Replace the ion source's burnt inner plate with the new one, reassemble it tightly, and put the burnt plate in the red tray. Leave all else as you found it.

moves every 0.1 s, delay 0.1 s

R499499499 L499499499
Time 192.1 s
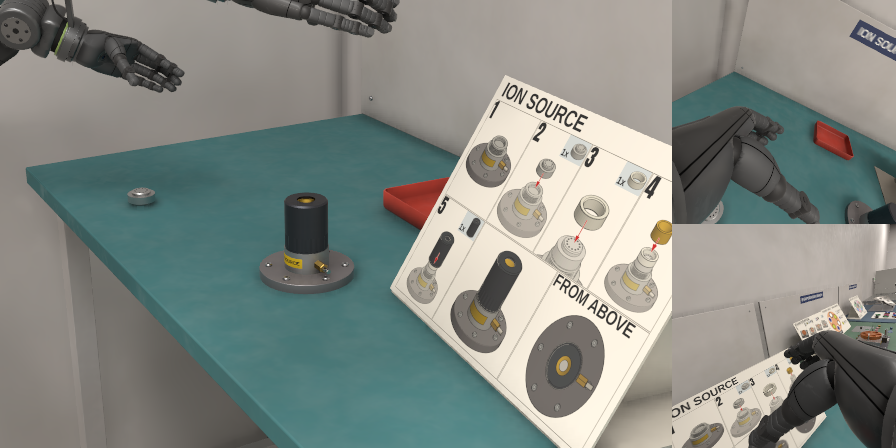C522 R502548511564558551573476436081t513490603i518589604m503590605r489590602l476588586e430525434 L434593628573547451450488414081t513510603i518411604m503411605r489410602l476412586e327610638

B504497498
B514489491
B527479484
B536471479
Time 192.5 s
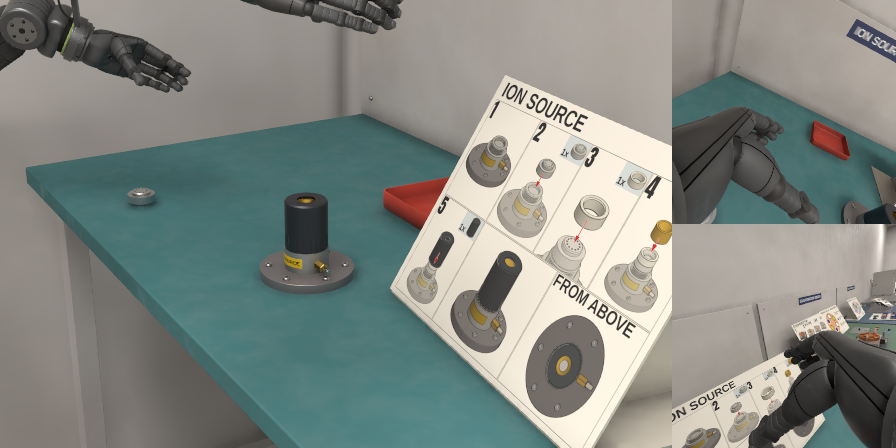C522 R504547509565558549572475435081t513490603i518589604m503590605r489590602l476588586e432524433 L439593626573546449449488415081t513510603i518411604m503411605r489410602l476412586e331610638

B538469477
B533473479
B523482486
B510492494
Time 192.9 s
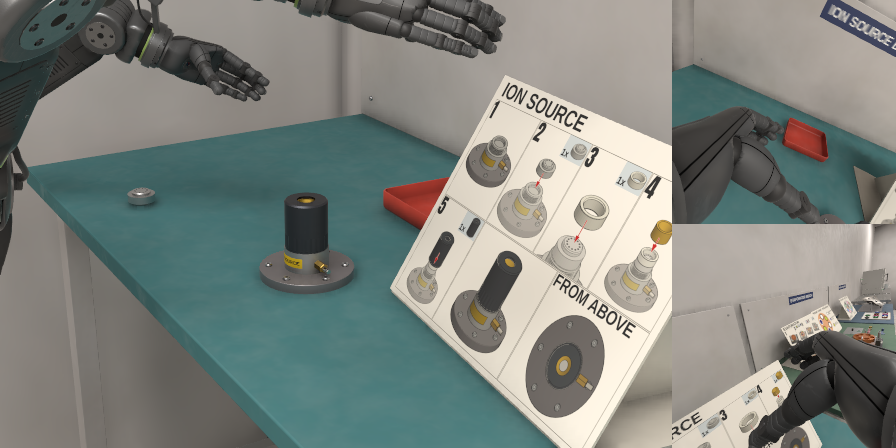C522 R527549493567559546568477430081t513490603i518589604m503590605r489590602l476588586e447525422 L469593615569548445444487418081t513510603i518411604m503411605r489410602l476412586e361610634

hold
hold
hold
hold
